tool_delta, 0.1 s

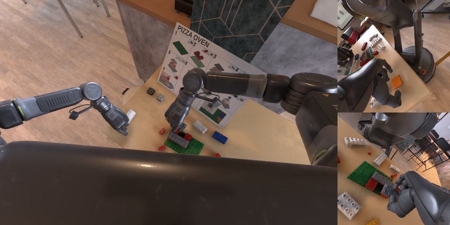R 41 616 210, 0 100 2, -56 2 -83, 8, tips 18 30 107, 18 61 108, 6 44 67, -10 42 59, -22 40 54. L -230 682 213, 1 100 0, -74 1 68, 37, tips 15 -11 114, 15 -83 114, 6 -43 75, -10 -40 66, -21 -39 60. Base. Head 5 66. Camera 693, 0 92 40, 100 0 0

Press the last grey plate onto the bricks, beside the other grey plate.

R540507514499501492492t500503498i501494497m500500499r500500500l500501499 L500500500500500500499t500500500i500500500m500500500r500500500l500500500 B500500500
